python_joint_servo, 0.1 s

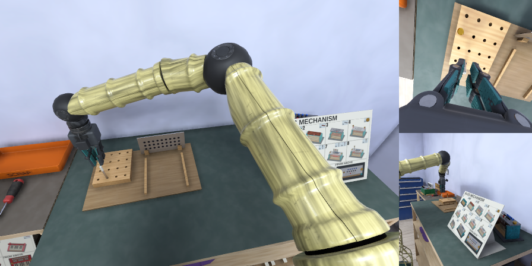R joints 106 -8 70 81 -70 -72 77, 657 336 142, 1 0 -100, 11 -99 0, 15. Torso joints 686. Base. Head -5 41. Camera 135 -8 693, 75 -7 -65, -9 -100 0
arm.servo_j([1.853, -0.141, 1.221, 1.411, -1.221, -1.249, 1.335])
arm.gripper.move(0.015)
torso.move(0.686)
base.move(0.000, 0.000, 0.000)
head.move(-0.091, 0.712)

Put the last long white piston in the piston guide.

arm.servo_j([1.851, -0.142, 1.218, 1.409, -1.222, -1.247, 1.335])
